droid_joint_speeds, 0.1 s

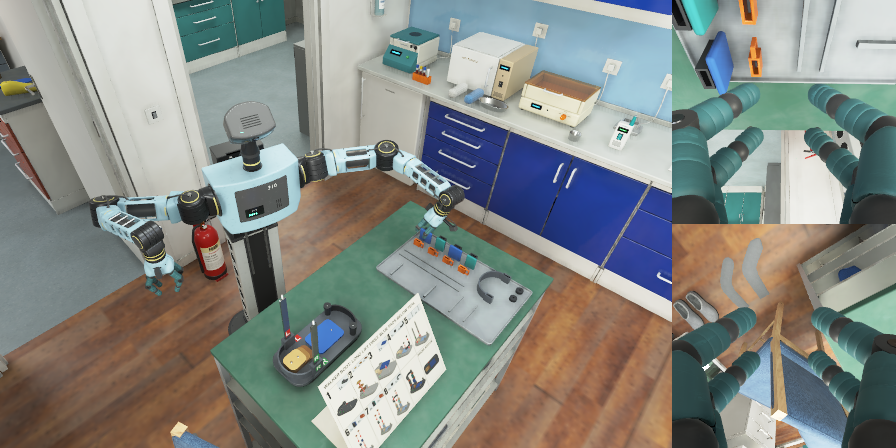R joints 86 117 -65 138 -72 103 128, 252 -400 234, 0 0 -100, 26 97 0, 37, tips 19 -27 132, 19 27 131, -19 27 131, -19 -27 131. L joints 109 72 -117 66 -78 104 -82, 396 540 145, -34 -10 -93, 28 -96 1, 32, tips 19 24 131, 19 -24 131, -19 -24 131, -19 24 131. Torso joints 751. Base. Camera 1307 -394 1314, -64 37 -67, 51 86 -1

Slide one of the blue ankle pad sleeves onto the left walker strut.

[0.00, 0.00, 0.00, 0.00, 0.00, 0.00, 0.00, 0.67, 0.000, 0.000, 0.000, 0.000, 0.000, 0.000, 0.000, 0.000, 0.000, 0.000, 0.000, 0.000, -0.32, -0.05, -0.02, -0.67, 0.03, -0.18, -0.64, 0.71, 0.000, 0.000, 0.000, 0.000, 0.000, 0.000, 0.000, 0.000, 0.000, 0.000, 0.000, 0.000, 0.000, 0.000, 0.000, 0.00]
